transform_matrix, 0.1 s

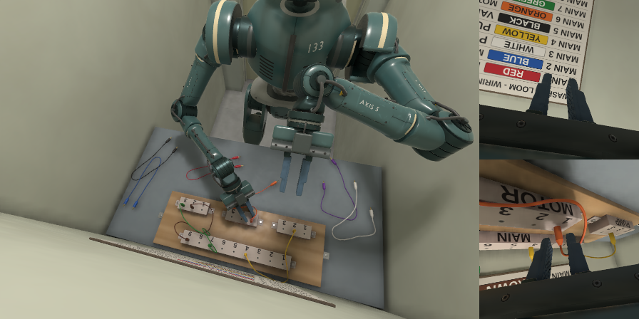R 512 -43 67, 52 52 -68, -71 71 1, 22. L 511 58 450, 82 0 -57, 0 100 1, 22. Base. Camera 676 18 906, -41 -16 -90, -24 97 -6
right matrix: -0.483 -0.707 0.517 0.512 -0.476 0.707 0.522 -0.043 -0.735 0.006 -0.678 0.067; gripper: 0.022
left matrix: -0.566 0.003 0.824 0.511 0.009 1.000 0.003 0.058 -0.824 0.009 -0.566 0.450; gripper: 0.022
base: 0.000 0.000 0.000

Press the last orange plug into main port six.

right matrix: -0.550 -0.684 0.479 0.494 -0.443 0.726 0.527 -0.054 -0.708 0.077 -0.702 0.092
left matrix: -0.566 0.002 0.824 0.511 0.009 1.000 0.003 0.058 -0.824 0.010 -0.566 0.450
